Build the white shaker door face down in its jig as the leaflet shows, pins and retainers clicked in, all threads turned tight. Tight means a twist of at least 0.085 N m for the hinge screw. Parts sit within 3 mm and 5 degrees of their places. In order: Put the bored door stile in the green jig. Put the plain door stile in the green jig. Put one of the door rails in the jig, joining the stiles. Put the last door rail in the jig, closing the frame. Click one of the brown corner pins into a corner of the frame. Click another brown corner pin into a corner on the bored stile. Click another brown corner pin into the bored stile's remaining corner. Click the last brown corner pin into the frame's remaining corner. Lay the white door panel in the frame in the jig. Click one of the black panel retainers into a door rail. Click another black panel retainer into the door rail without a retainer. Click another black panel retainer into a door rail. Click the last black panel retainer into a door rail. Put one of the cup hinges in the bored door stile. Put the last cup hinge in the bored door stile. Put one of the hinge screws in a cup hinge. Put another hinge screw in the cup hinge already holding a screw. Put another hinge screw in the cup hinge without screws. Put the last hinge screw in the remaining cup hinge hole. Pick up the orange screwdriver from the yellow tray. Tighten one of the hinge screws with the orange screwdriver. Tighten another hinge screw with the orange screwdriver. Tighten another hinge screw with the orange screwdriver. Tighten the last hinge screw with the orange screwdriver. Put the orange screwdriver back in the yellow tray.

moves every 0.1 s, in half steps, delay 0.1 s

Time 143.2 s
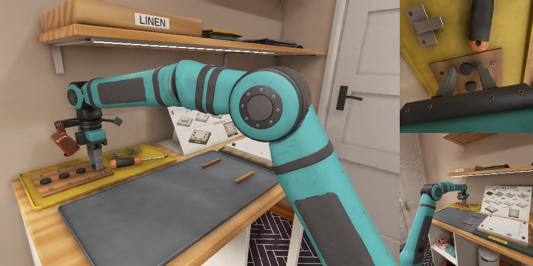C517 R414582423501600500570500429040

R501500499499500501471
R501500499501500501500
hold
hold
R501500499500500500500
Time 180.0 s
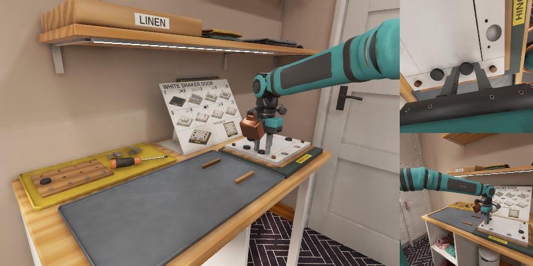C517 R555575443500600500570500429033

R479472493
R455470486
R419476477
R389484470500500500511
R368490463
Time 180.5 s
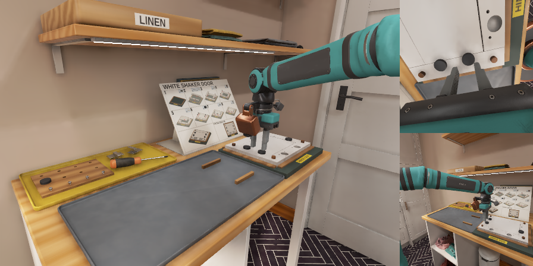C517 R548570441500600500570500429033

R360496460
R355498459
R354500458
R354500458
R354502458
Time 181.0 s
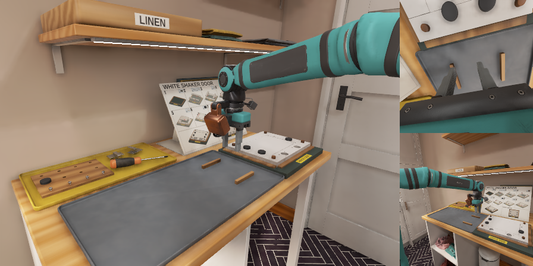C517 R521569434501600500570499429044

R354502458
R353502459
R353502459
R355500459
R355500459
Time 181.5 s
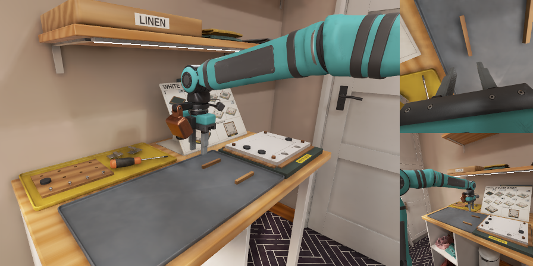C517 R492569426501600500570499429044

R355500459
R354500460
R355502459
R355502459
R355502459
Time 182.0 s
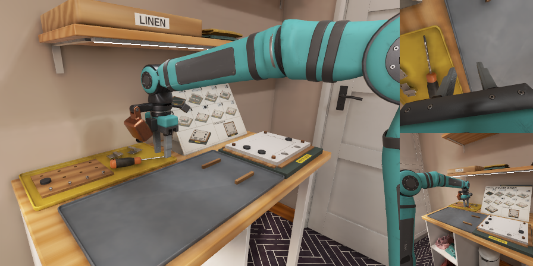C517 R464569419501600500570499429044

R355500459
R355500459
R357500458
R357500458
R355500459
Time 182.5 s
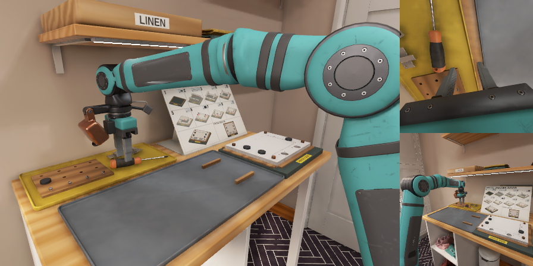C517 R436569411501600500570499429044

R355500459
R357504460
R358508459
R360516460
R365526460
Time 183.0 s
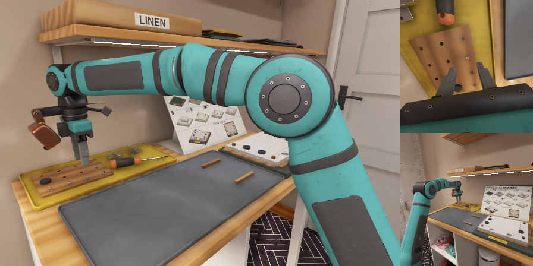C517 R408570404501600500570499429044

R387536467
R416540474
R450532485
R477518492
hold
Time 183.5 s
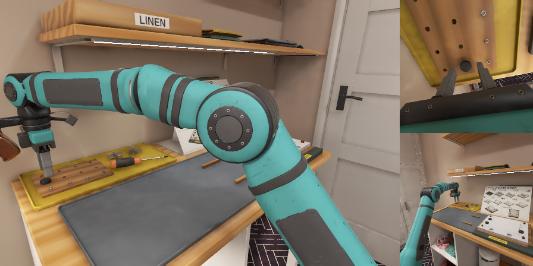C517 R389576399501600500570499429044

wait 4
R504498499
hold
hold
R504508499
R503520497
R503530497
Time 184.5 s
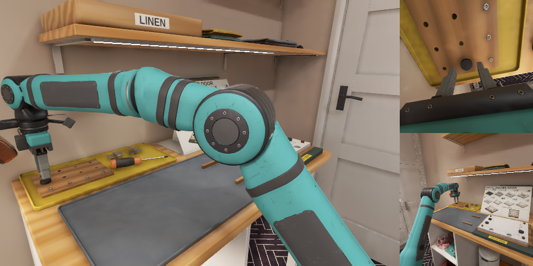C517 R388577398500600500570500429044

R501532499
R503524500
hold
hold
hold
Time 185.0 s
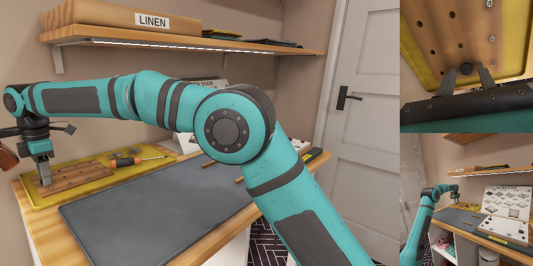C517 R388582398500600500570500429044

R503498497501500501460
R503498497501500501460
R503498497501500501471
hold
R501500499
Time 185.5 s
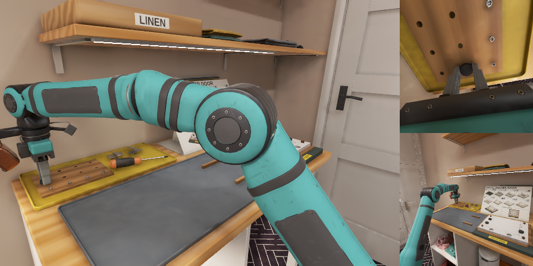C517 R388582398500600500570500429025

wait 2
R501488499
R506476500
R518458507
R540444517
R570436532
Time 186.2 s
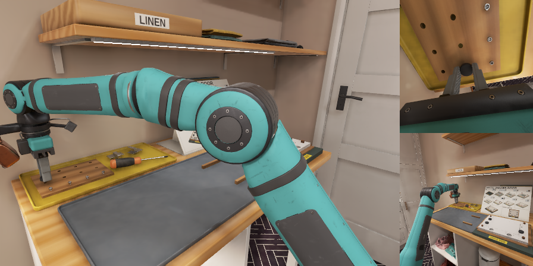C517 R390577399500600500570500429025

R598434546
R621444557
R635458563
R641474565
R643488565
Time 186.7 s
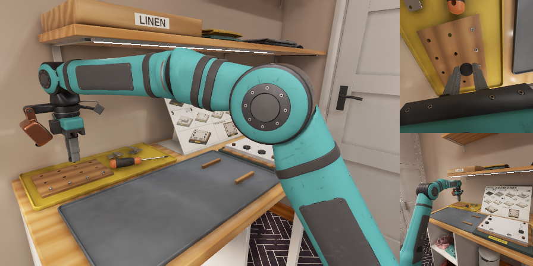C517 R412567410499600500570501429025

R643494565
R643498565
R642498567
R642498567
R643498568
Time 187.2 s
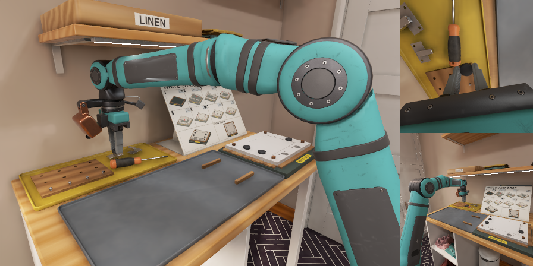C517 R439567423499600500570501429025

R645500567
R645500567
R643500565
R642500567
R643498565
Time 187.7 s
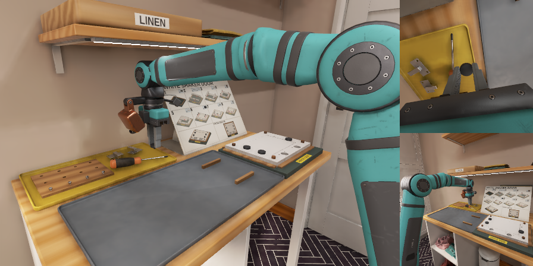C517 R466567436499600500570501429025

R645500567
R645498567
R642500567
R642500567
R642500567
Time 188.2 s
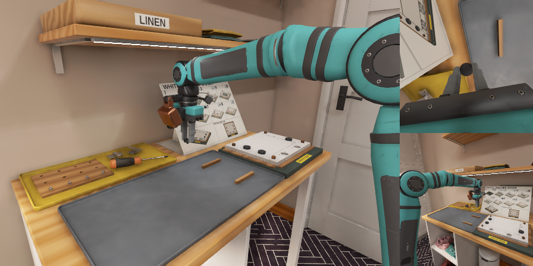C517 R494567449499600500570501429025

R643500568
R643500568
R642500567
R642498567
R642498567
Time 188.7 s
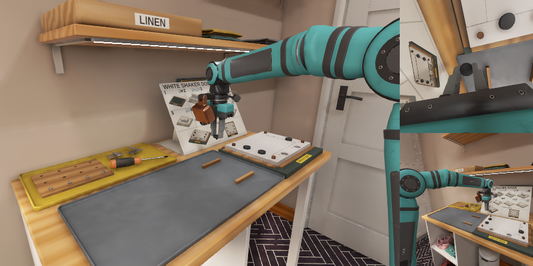C517 R521567463499600500570501429025

R642498567
R642500567
R642500567
R642502567
R642502567
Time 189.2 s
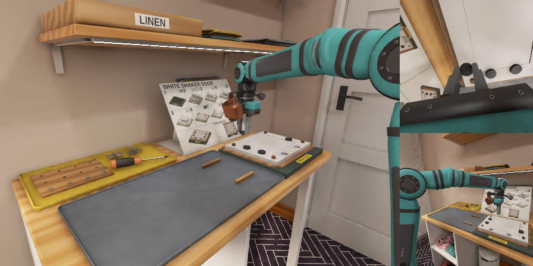C517 R549566476499600500570501429025

R642502567
R642506567
R638512562
R618520554
R592526543
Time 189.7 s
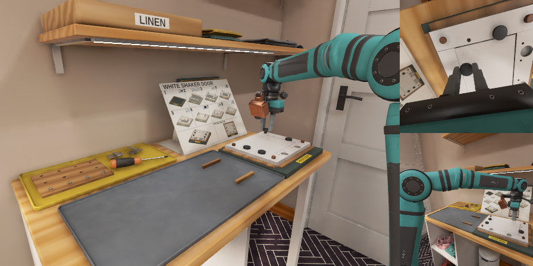C517 R575568489499600500570501429025

R555522526
hold
R510506504
hold
hold
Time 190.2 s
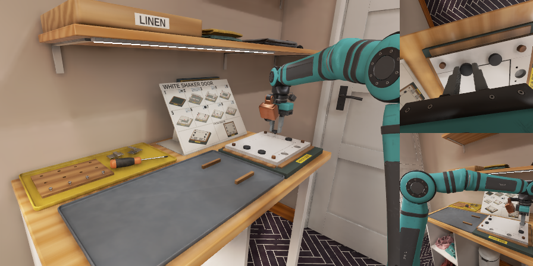C517 R582571492500600500570501429025

hold
hold
hold
R497500497
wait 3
R499502499
hold
hold
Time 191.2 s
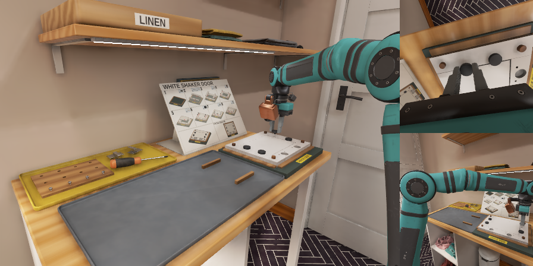C517 R582571492500600500570501429025

R500508497
R500514497
R500518497
R500518497
R500518497
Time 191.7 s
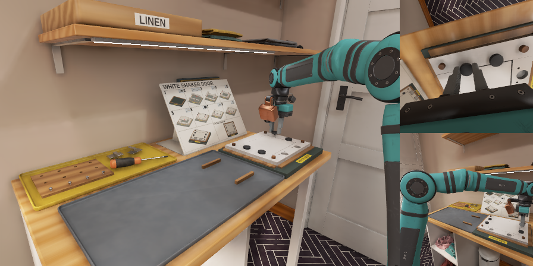C517 R582573492500600500570501429025

R501516499
R501512499
hold
hold
hold
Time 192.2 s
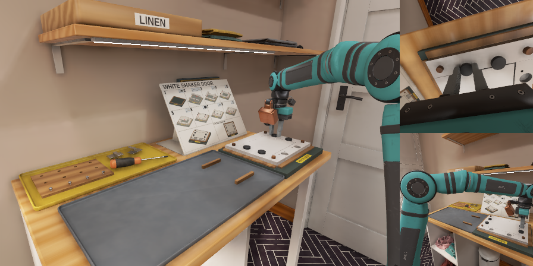C517 R582575492500600500570501429025

R499506499
R499512499
R499516499
R499522499
R499526499
R499530499
R499530499
R499528499
R499520499
R499512499
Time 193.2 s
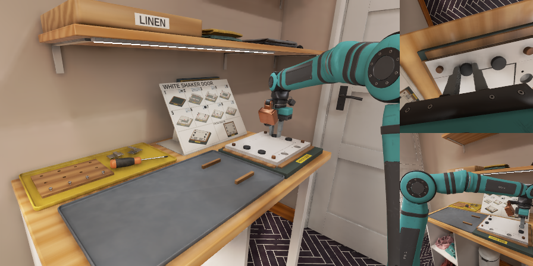C517 R582576492500600501570500429025

R499506499
R499502499
R499500499
R499498499
R499498499500500500500
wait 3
R500498497500500500510
R500498497500500500508
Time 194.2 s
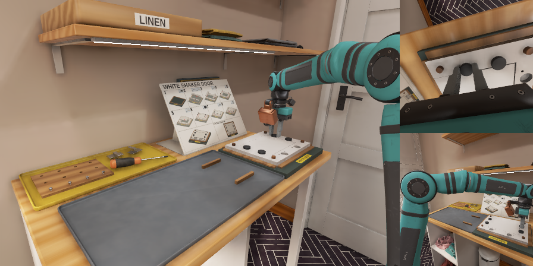C517 R582575492500600500570500429035

hold
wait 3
R501490499
R497478497
R483470486
R462470471
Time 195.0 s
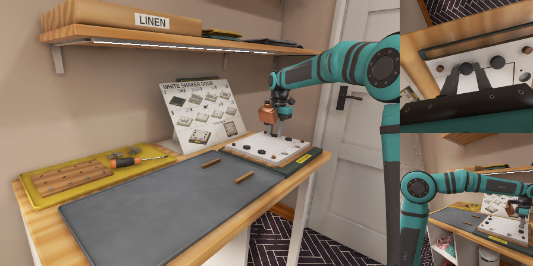C517 R582574492500600500570500429033

R432476447
R406484430500498500527
R388490418
R380494411
R378498410
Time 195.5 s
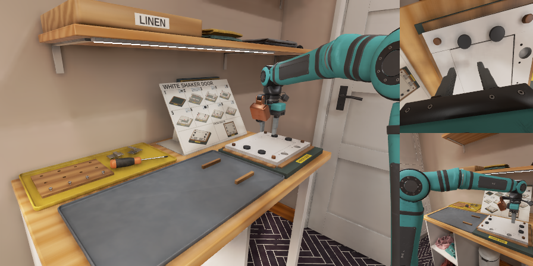C517 R567570481500600500570500429060

R378498410
R378500410
R378500410
R378500410
R378500410
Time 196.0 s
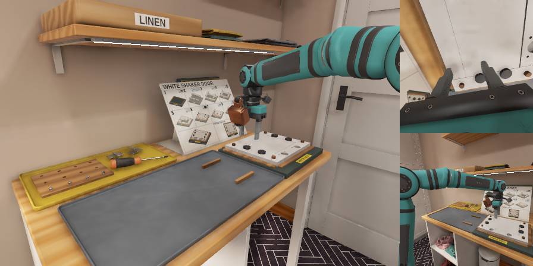C517 R543569464501600500571500429060

R378500410
R378500410
R378500410
R378500410
R378502410
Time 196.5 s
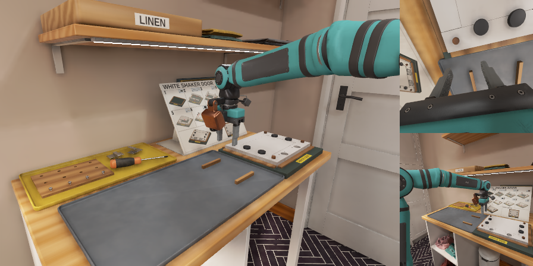C517 R520569447501600500570500429060

R378500410
R378500410
R375500413
R371500423
R366500437
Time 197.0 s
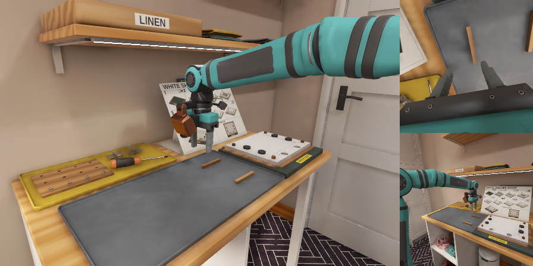C517 R496569430501600500570500429060

R358500458
R354500479
R353500506
R356502529
R360502547
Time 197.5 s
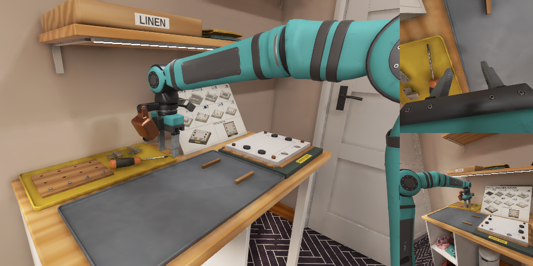C517 R468569424501600500571500429060

R363502558
R366502564
R369506567
R369516567
R376524565
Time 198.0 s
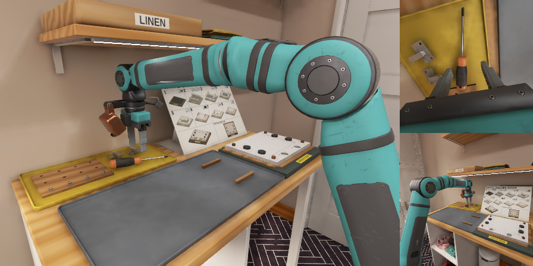C517 R442570436501600500570499429060

R395534554
R422538541
R453530524
hold
R494506503
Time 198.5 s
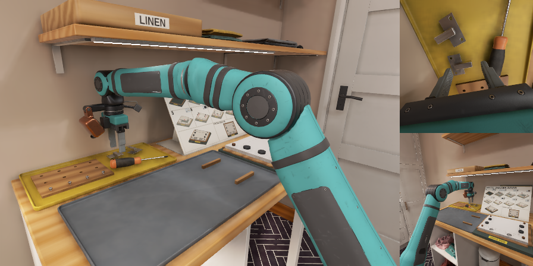C517 R424576445500600500571500429060

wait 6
R504498499
hold
hold
R503510500
R503520500
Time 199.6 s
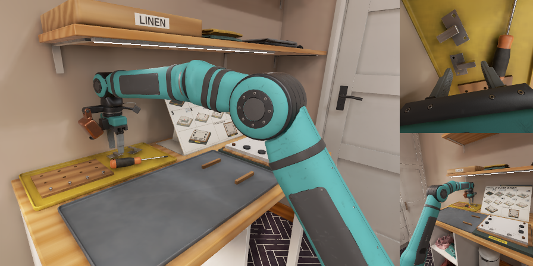C517 R424576445500600500571500429060

R503530500
R503532497
R503522497
hold
R501504499
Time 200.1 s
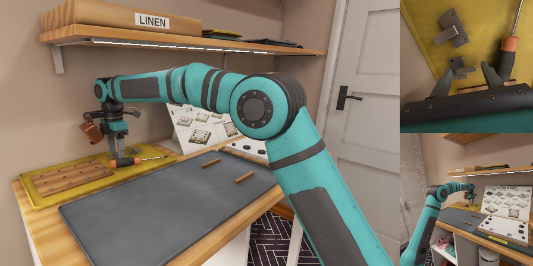C517 R424581445500600500571500429060

hold
R501500499500500500460
R501500499500502500460
R503498500500502500460
R503498500500500500490
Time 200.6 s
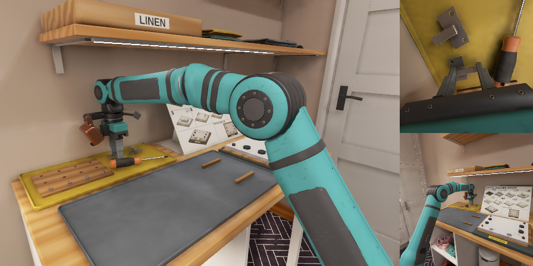C517 R424582445500600500570500429041

R503498500500500500490
R501500499500500500490
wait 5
R503484497
R506470497
R523452500
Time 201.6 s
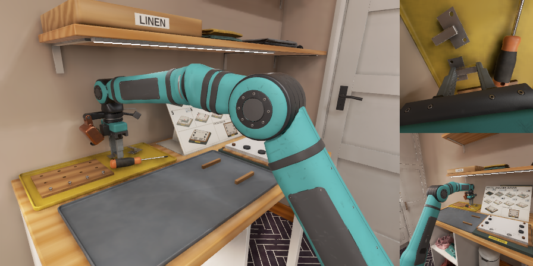C517 R424580445500600500570500429041

R544444501
R579444505
R610446508
R634460509
R646472509
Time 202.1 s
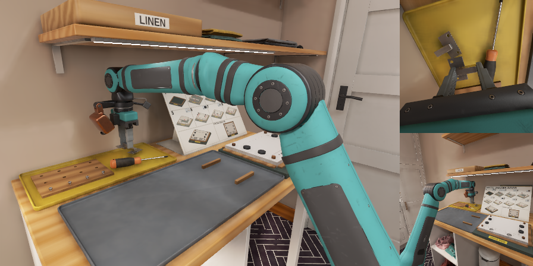C517 R438570447500600500570500429041

R651484509500500500500
R653492507
R654496509
R654498509
R654498509
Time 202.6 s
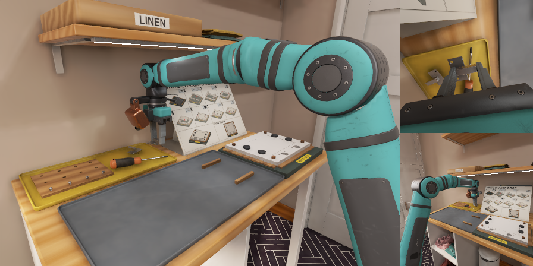C517 R467568449500600500570500429041

R653498507
R654500509
R654500509
R653500510
R651500509
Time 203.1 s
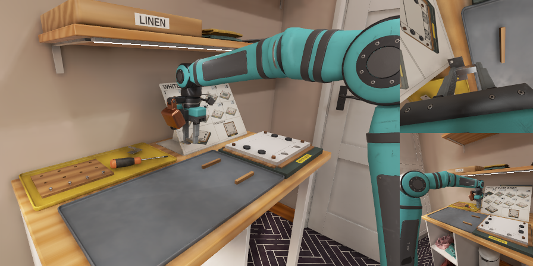C517 R497569451500600500570500429041

R651498509
R651498509
R651498509
R653500507
R651500509
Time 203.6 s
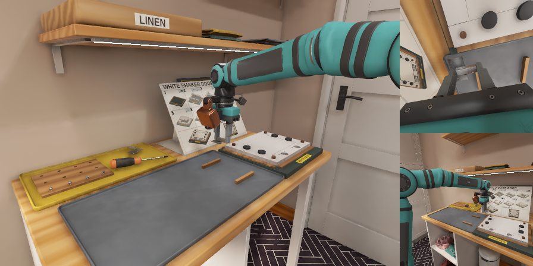C517 R526568453499600500570500429041

R651500509
R651500509
R651498509
R653500510
R653500510
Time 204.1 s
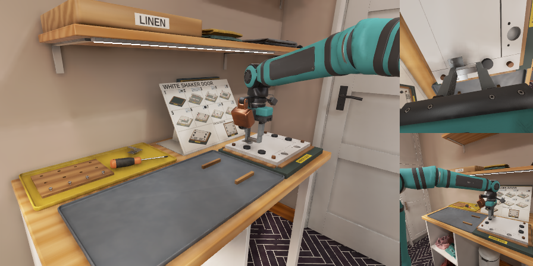C517 R555568455499600500570500429041

R653500510
R651502509
R651504509
R646508509
R626512509
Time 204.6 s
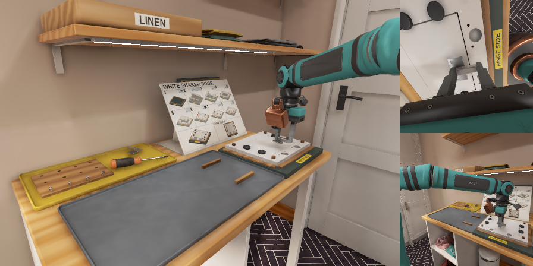C517 R584569457499600500570500429041

R598518506
R561514504
R531510503
hold
hold
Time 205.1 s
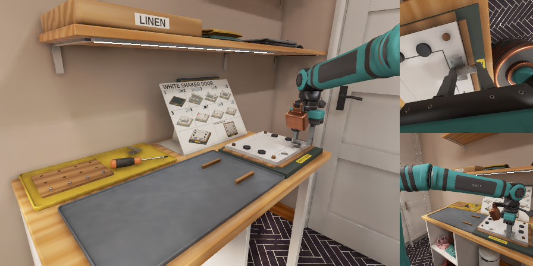C517 R597571458500600500570500429041

hold
R500500497
hold
hold
R499500499
R497502497
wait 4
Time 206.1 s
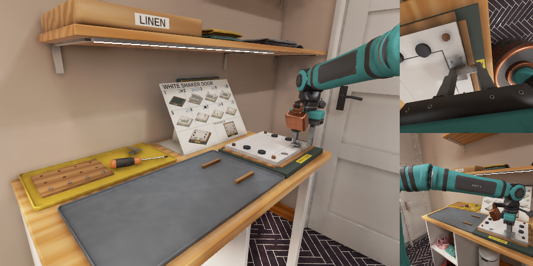C517 R597571457500600500570500429041

R500504497
R499510499
R499514499
R499514499
R500514497
R500512497
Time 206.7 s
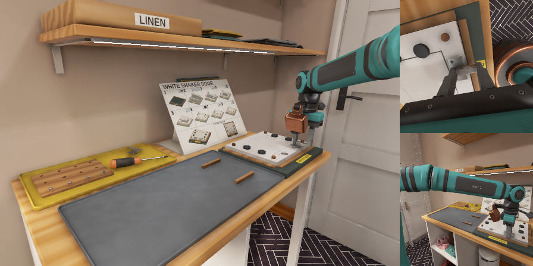C517 R597574457500600500570500429041

R500512497
R500510497
hold
hold
hold
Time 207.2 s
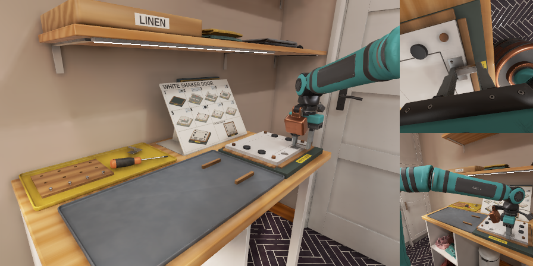C517 R597575457500600500570500429041

R501502499500500500512
hold
hold
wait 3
R499490499
R496480496
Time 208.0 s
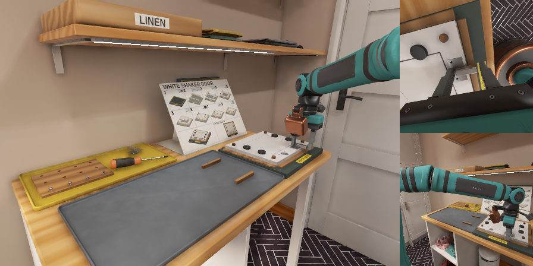C517 R597575457500600500570500429053

R480468492500498500500
R459464485
R423466472501496499500
R394472462503496497507
R371482453504494496500
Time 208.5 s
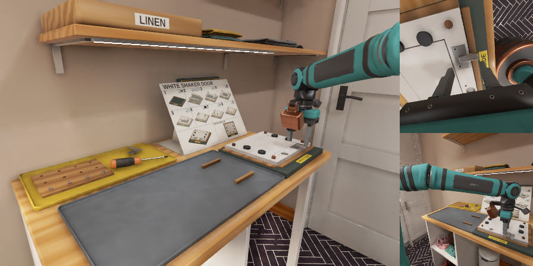C517 R588569454501600500571500430060

R363490452504494496500
R361496451504494499500
R358498450504494499500
R357500450504494499500
R358502449503494497500
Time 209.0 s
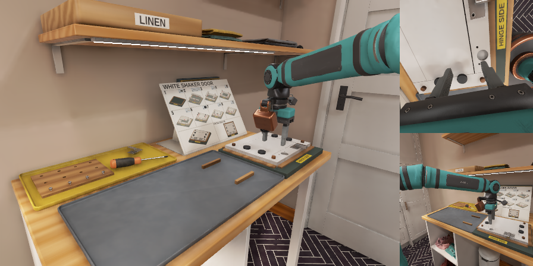C517 R561568445503600503574500433060

R357502449503494497500
R358500450504494499500
R357500450504494499500
R358500449
R358502451503494500500
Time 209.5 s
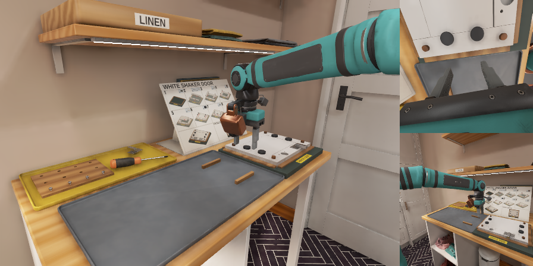C517 R533567436506600506576500435060

R357502451502494499500
R357502450503494497500
R356500450503494497500
R357500453504494499500
R357502458504494499500
